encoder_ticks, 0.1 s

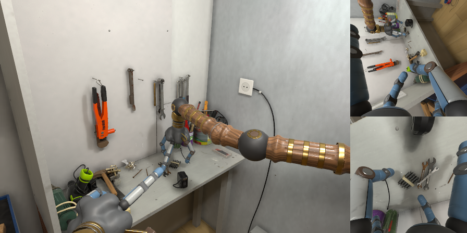R joints -28 83 73 39 -71 -91 -34, 929 -83 58, 7 1 -100, 90 43 7, 98, tips 0 -65 179, 146 0 158, 0 53 179, -146 0 158. L joints 77 39 -37 126 87 -92 20, 601 410 251, 68 -59 -44, -68 -27 -69, 15, tips 0 17 179, 146 0 157, 0 -17 179, -141 0 162. Torso joints 135. Camera 144 607 694, 70 -61 -37, -65 -76 2
1725,2992,2878,2492,1242,1014,1659,98,0,-65,179,146,0,158,0,53,179,-146,0,158,2925,2491,1625,3481,3035,997,2271,15,0,17,179,146,0,157,0,-17,179,-141,0,162,135

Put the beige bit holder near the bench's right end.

1725,2992,2878,2492,1241,1014,1659,84,0,-53,179,146,0,157,0,48,179,-146,0,158,2925,2491,1625,3481,3035,997,2271,15,0,17,179,146,0,158,0,-18,179,-145,0,158,135
